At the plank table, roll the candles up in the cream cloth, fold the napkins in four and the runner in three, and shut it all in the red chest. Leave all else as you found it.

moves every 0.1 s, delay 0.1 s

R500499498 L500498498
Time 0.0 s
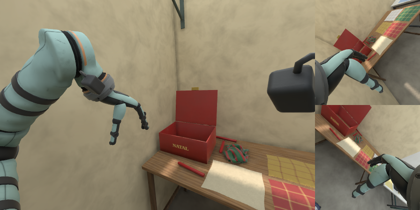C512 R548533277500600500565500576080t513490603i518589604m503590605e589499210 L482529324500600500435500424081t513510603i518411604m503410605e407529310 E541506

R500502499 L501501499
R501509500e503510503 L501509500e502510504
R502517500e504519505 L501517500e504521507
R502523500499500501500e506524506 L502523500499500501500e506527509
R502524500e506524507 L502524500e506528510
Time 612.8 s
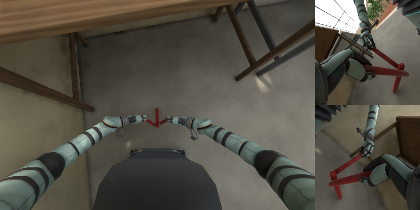C577 R519688273457587523414452519015t512525604i518551605m503555605e589605226 L481689275542588521413546484017t514477604i518447606m504448605e414607226 E500546

R501496502500501501500 L499496502500499498500
R501496503499501502500 L498496502
R501496503499501502500 L498496502499499499500
R502496503499501502500 L498496504498498498500
R502495504499501502500 L498495504
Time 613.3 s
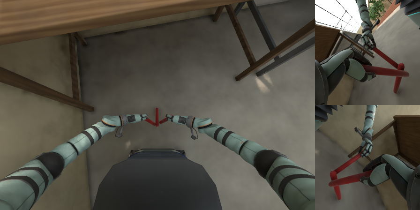C577 R519687275455586522416450521015t512525604i518551605m503555605e589605227 L480688277544587521414548482017t513477604i518447606m504448605e413606227 E500546

R501495504500502502500 L498495503499499498500
R501496504500502502500 L498496503499498498500
R502496504499502502500i499494498 L498496504499498498500
R502495504t502511497i499495498 L498495504499498498500
R501495504499502502500 L498496504499498498500
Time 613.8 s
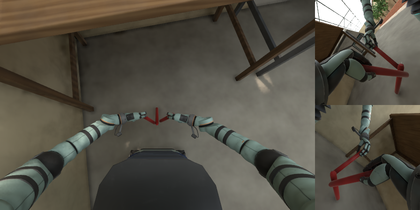C577 R520686277453585523418449525015t512525604i517551605m503555605e590605228 L479687279546586520416550478017t513477604i518447606m504448605e413606227 E500546

R501496504499502502500 L498496504499498498500
R501496503499502501500 L498496504
R501496503499502501500 L498496503500498499500
R501497503 L498496502
R500497502500501501500 L499497501499499499500
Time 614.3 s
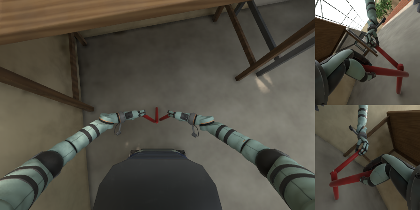C577 R521685280452585522420448528016t513525604i517551605m503554605e590605228 L478686281547586521418551475017t513477604i518447606m504448605e412606227 E500546

R500497501 L500497501
R500497500500500501500
R500498500 L500498500
hold
hold
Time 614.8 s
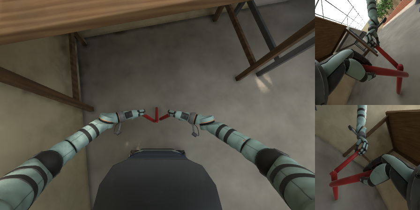C577 R521685280452585522420447529016t513525604i517551605m503554605e590605228 L478686282547586520418551474017t513477604i518447606m504448605e412606228 E500546

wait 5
R500498499500501501500 L499498499500499499500
R501498499 L499498499500499498500
R502499499500502502500 L498498499501498498500
R503499498500503503500 L497499499501497498500
R503499497500503503500 L497499498500497497500
